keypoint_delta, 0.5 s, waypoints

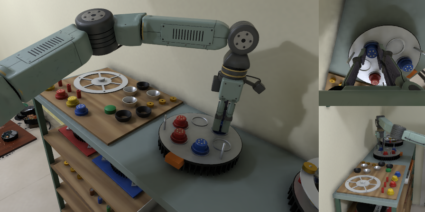R 206 360 545, 0 100 0, -24 0 -97, 29. Base. Camera 433, 3 50 86, 100 -7 0

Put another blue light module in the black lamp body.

R500501500503499512497499490 B500500500
